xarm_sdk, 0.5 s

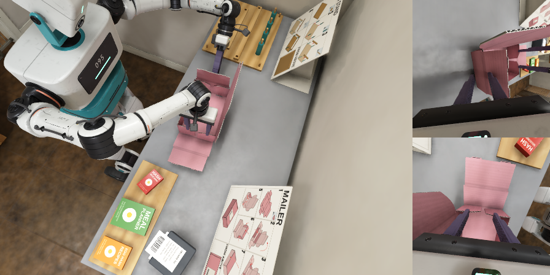R 504 -15 86, 1 0 -100, -100 -5 -1, 71. L 482 255 97, 4 -60 -80, 5 -79 61, 40. Base. Camera 629 -389 959, -9 37 -92, 94 34 5
right.set_servo_cartesian([504.0, -15.1, 86.2, -179.3, 0.2, -87.2])
right.set_gripper_position(472)
left.set_servo_cartesian([482.3, 255.3, 97.3, 142.7, 0.0, 3.5])
left.set_gripper_position(266)
base.move(0.0, 0.0, 0.0)

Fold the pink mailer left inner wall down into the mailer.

right.set_servo_cartesian([502.9, -16.1, 75.2, -180.0, 0.0, -87.1])
right.set_gripper_position(479)
left.set_servo_cartesian([485.4, 219.9, 81.3, 141.9, 0.0, 3.6])
